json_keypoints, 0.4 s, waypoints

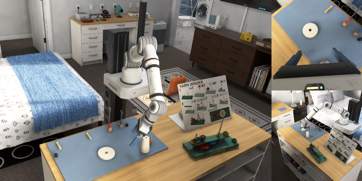R 590 -328 971, -29 -38 -88, -78 62 -1, 108. Base. Camera 1436 -959 1811, -71 52 -47, 56 83 8
{"arm": {"points": [625.3, -282.9, 1076.2, 640.0, -368.1, 971.4, 540.0, -288.7, 970.5]}, "base": [0.0, 0.0, 0.000]}

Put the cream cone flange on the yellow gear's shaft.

{"arm": {"points": [586.7, -400.2, 1013.1, 578.1, -497.4, 918.5, 489.7, -405.4, 918.0]}, "base": [-0.1, 0.0, 0.000]}
